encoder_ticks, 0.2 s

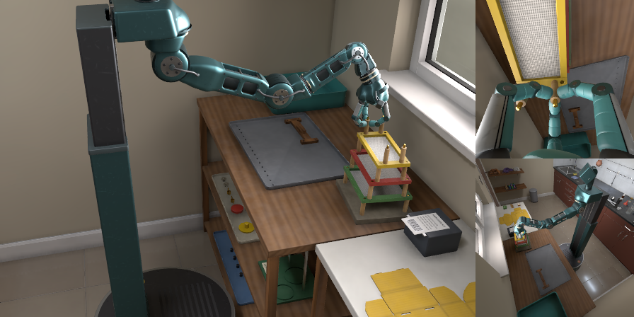R joints 3 63 59 -23 -90 -147, 689 -72 241, -2 2 -100, -74 67 2, 9, tips 0 -12 135, 12 7 135, -11 6 136. Torso joints 618. Base. Camera -92 -1473 1056, 21 83 -52, 97 -24 0
2080,2763,2715,1781,1027,374,9,0,-12,135,12,7,135,-11,6,136,618,0,0,2048

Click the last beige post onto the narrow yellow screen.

2080,2762,2711,1780,1031,376,0,0,-13,135,12,7,136,-11,6,137,618,0,0,2048
